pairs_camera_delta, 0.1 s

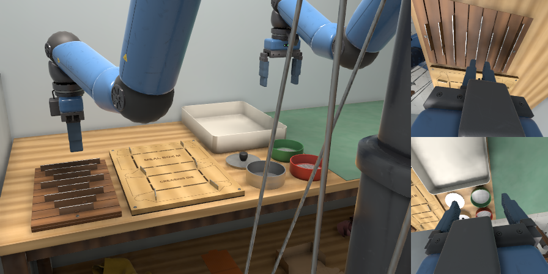R 220 -167 1171, -1 94 35, 94 -10 31, 94. L -307 17 931, -1 93 35, -33 -34 88, 18. Base. Camera 446, 1 -94 -35

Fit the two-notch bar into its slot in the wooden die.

R: position x=+0 y=+18 z=+7 | L: position x=+0 y=+19 z=+7 | base forward=+0 left=+0 turn_left=+0.0
